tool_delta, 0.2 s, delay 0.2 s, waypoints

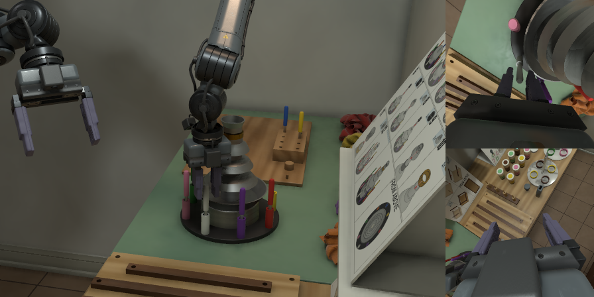R -248 364 870, 31 77 -56, -88 0 -48, 94. L -22 601 1166, 0 100 -1, 94 0 33, 29. Camera 1561, 1 39 92, 100 -2 0

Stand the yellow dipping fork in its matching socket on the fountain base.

R500500500500500500500 L500500484
